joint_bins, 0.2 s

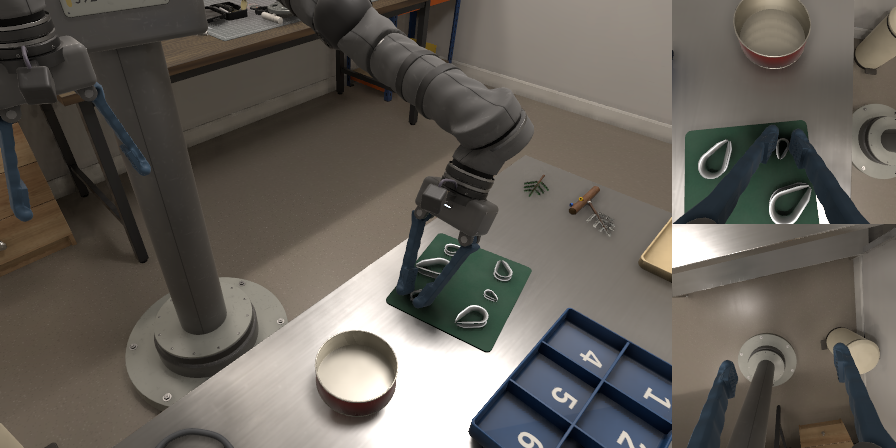R joints 94 37 -89 104 131 -113 93, 510 -147 206, 0 0 -100, 18 -98 0, 124. L joints 68 12 -38 20 95 -96 -55, 732 207 20, 8 -44 -89, -99 -17 0, 16. Camera 1064 -121 516, -67 39 -63, 52 86 -1

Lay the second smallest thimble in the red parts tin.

128 128 128 128 128 128 128 255 118 138 127 163 128 125 162 0
